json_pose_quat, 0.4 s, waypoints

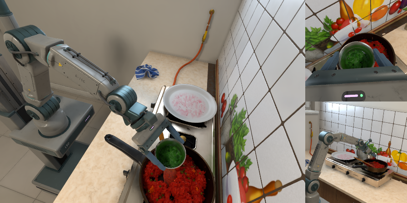R 712 -126 267, 79 -22 -57, -38 -91 -18, 93. Camera 686 -370 721, -14 69 -71, 96 27 7
{"arm": {"position": [0.712, -0.126, 0.267], "rotation": [0.012, 0.861, -0.213, 0.461], "gripper": 0.093}}

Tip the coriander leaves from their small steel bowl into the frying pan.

{"arm": {"position": [0.761, -0.159, 0.266], "rotation": [-0.059, 0.823, -0.303, 0.476], "gripper": 0.083}}
